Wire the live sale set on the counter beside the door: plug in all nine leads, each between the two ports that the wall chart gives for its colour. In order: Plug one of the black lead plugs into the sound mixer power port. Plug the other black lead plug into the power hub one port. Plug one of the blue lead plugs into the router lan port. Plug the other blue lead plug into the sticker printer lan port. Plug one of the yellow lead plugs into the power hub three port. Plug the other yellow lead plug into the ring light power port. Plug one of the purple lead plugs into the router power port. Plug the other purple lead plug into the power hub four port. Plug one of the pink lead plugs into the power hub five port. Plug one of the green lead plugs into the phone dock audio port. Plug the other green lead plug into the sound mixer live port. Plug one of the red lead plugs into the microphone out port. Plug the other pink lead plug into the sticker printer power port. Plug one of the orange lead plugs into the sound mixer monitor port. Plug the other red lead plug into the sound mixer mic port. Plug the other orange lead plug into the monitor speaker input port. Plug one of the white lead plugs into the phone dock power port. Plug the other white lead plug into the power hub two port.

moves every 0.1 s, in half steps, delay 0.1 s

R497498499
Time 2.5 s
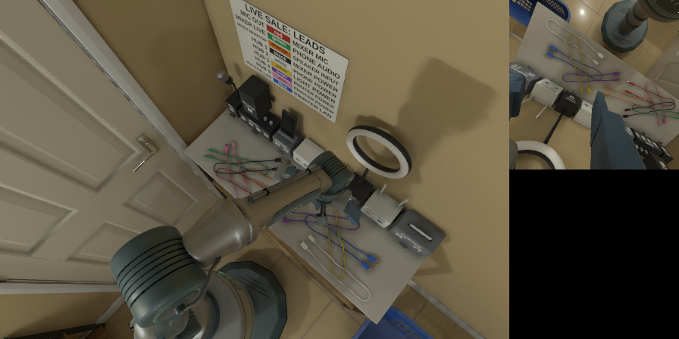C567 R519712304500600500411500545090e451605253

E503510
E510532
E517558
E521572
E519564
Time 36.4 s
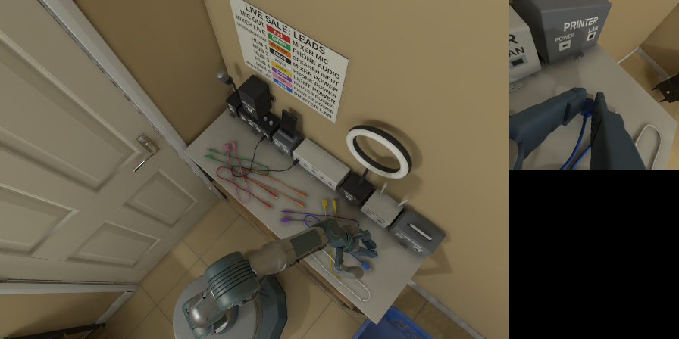C567 R569788279570570484487491401013e460684252

R496492524516458506500
R497492526516456501500
R499492528517456496500
R499494530515456492500
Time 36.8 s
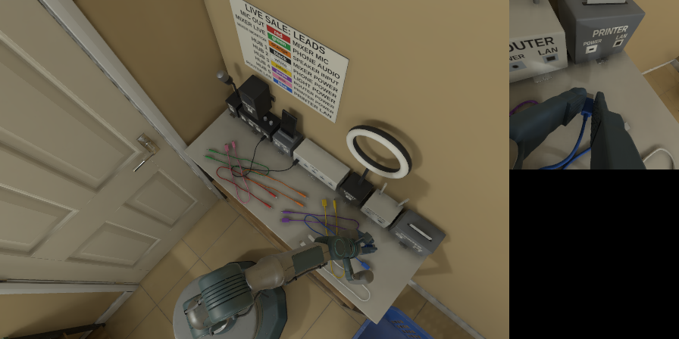C567 R569787285567573512517501401013e457681246

R498496528517456489500
R499494527517460484500
R502492524515466480500
R502494522512470477500
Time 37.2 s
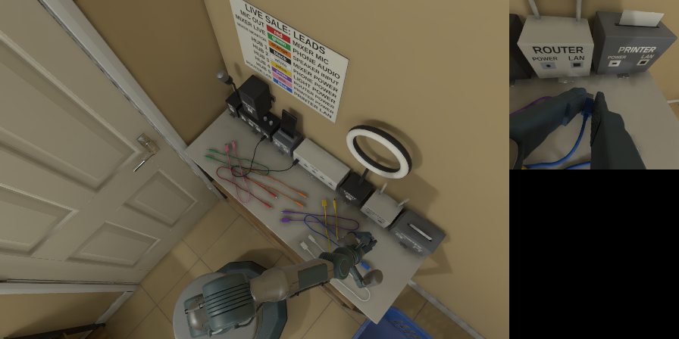C567 R569786291564565541547509412013e460682242

R503494521510474474500
R503494520510478473500
R505492519509482470500
R506494519508486467500
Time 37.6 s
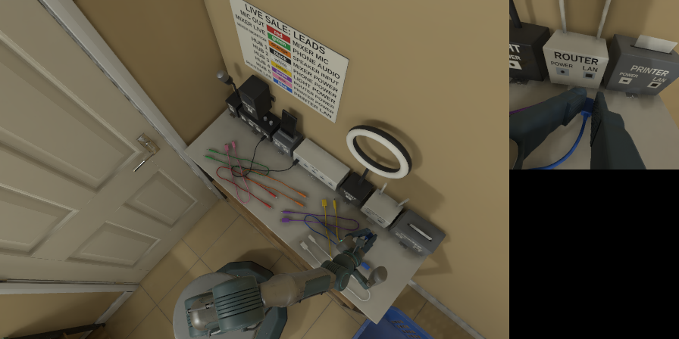C567 R570786296565550557564505423013e465684241

R511496519506488467500
R510498518503492470500
R506496510500496482500
R499496503500498493500
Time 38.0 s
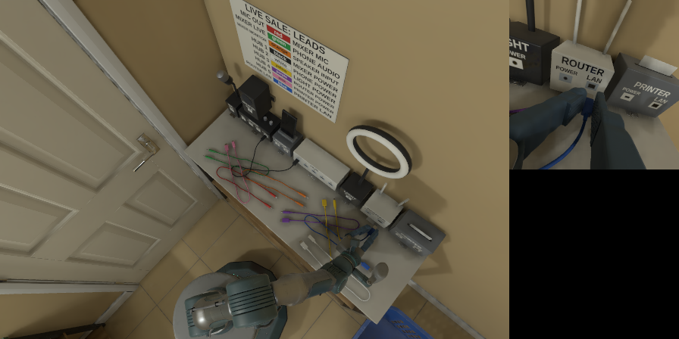C567 R572785300569533565570493429013e472689242

R497496499
hold
hold
hold
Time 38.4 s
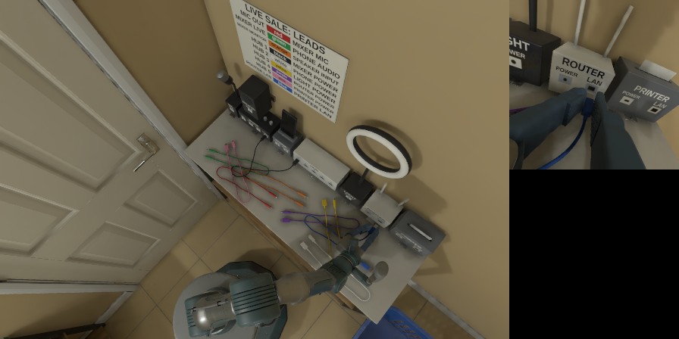C567 R573785300569531566571491430013e473689243

R496496500
hold
hold
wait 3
R506498506499496503500
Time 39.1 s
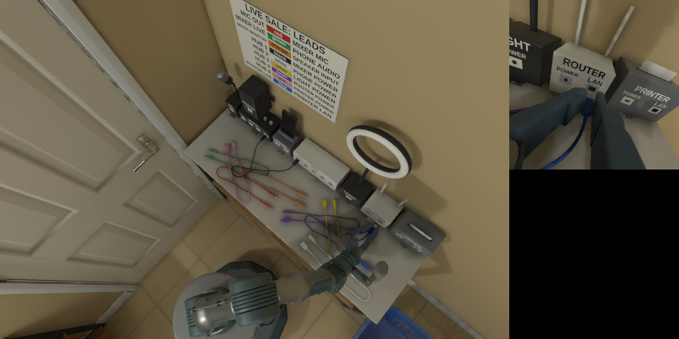C567 R572785300569531566571491430013e473689243

R515498510498494505500
R517498509499496505500
R510496508499498503500
R505496509
